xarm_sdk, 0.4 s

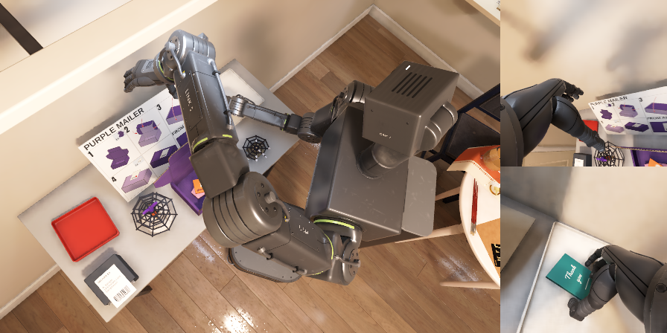R 490 -346 11, 11 8 -99, 61 -79 0, 44, tips 11 0 98, 13 77 100, 5 37 62, -8 34 56, -18 33 50. L 567 -30 568, 0 0 -100, -100 0 0, 81, tips 13 10 103, 18 -89 104, 3 -90 105, -11 -90 102, -24 -88 86. Base. Camera 326 328 1194, -4 -37 -93, -95 -28 15
right.set_servo_cartesian([490.2, -345.9, 10.6, 179.7, -8.0, 37.8])
right.set_gripper_position(465)
right.move_thumb(11.4, 0.1, 97.9)
right.move_index(12.6, 76.9, 100.1)
right.move_middle(5.1, 36.7, 62.4)
right.move_ring(-8.2, 33.7, 55.7)
right.move_little(-18.2, 32.7, 50.4)
left.set_servo_cartesian([567.3, -29.9, 567.8, 179.9, 0.1, -90.0])
left.set_gripper_position(850)
left.move_thumb(12.7, 10.3, 103.3)
left.move_index(17.7, -89.1, 104.2)
left.move_middle(3.3, -89.6, 105.2)
left.move_ring(-10.5, -90.1, 102.1)
left.move_little(-23.6, -87.9, 85.7)
base.move(0.0, 0.0, 0.0)

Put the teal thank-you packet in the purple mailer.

right.set_servo_cartesian([490.5, -345.7, 2.2, 180.1, -8.0, 37.8])
right.set_gripper_position(207)
right.move_thumb(13.2, 10.8, 95.4)
right.move_index(13.4, 66.4, 94.9)
right.move_middle(5.1, 36.7, 61.6)
right.move_ring(-9.0, 33.7, 55.8)
right.move_little(-18.0, 32.7, 50.5)
left.set_servo_cartesian([568.6, -30.8, 567.3, 179.9, 0.1, -90.0])
base.move(0.0, -0.1, 0.0)
